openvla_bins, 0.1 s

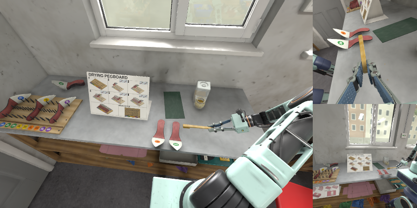R 340 149 785, -82 29 49, 13 -75 65, 13. Base. Head 6 49. Camera 756, 0 -66 -75

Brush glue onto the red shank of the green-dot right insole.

128 128 128 128 128 128 17 127 139 128 128 128
